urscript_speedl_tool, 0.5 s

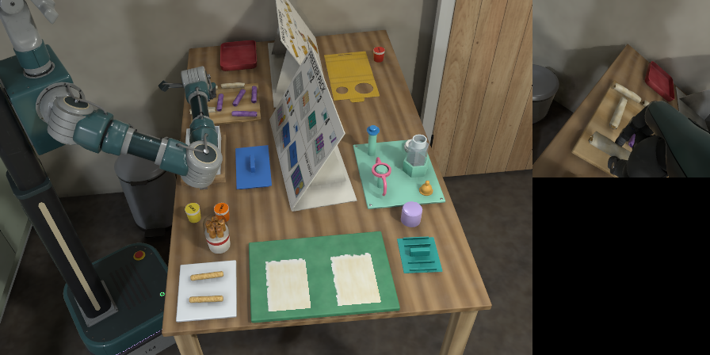R -306 1130 1469, 0 100 2, -3 -2 100, 6, tips 15 31 124, 16 60 125, 7 44 66, -10 40 59, -21 40 53. Base. Camera 1995, -6 71 71, 100 8 0

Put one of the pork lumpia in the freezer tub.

speedl(in_tool([-0.012, -0.174, -0.066, -0.48, 0.00, -0.01]), a=5)
rq_move(255)
set_thumb([0.000, 0.000, 0.000])
set_index([0.000, 0.000, 0.000])
set_middle([0.000, 0.001, -0.002])
set_ring([-0.002, 0.005, -0.003])
set_little([-0.001, 0.002, 0.000])
set_base([0.000, 0.000, 0.000])
